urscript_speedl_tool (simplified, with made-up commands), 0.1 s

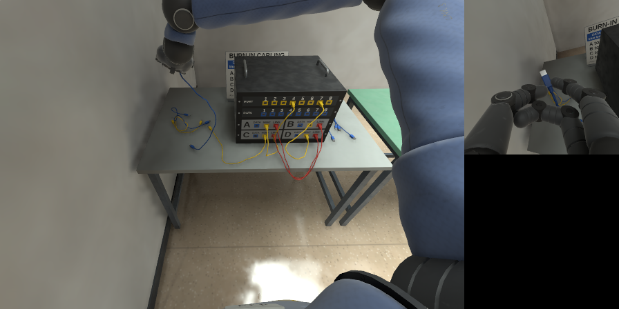R -223 307 761, -33 48 81, 90 41 12, 0, tips 0 0 169, 15 26 178, -15 -24 120. Base. Head -14 46. Camera 1571, 0 73 69, 100 0 0

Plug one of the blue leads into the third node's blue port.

speedl(in_tool([0.083, -0.031, -0.083, 0.09, -0.04, -0.03]), a=5)
rq_move(255)
set_thumb([0.000, 0.000, 0.000])
set_index([0.000, 0.000, 0.000])
set_middle([0.000, 0.000, 0.000])
set_base([0.000, 0.000, 0.00])
set_head([0.00, 0.00])
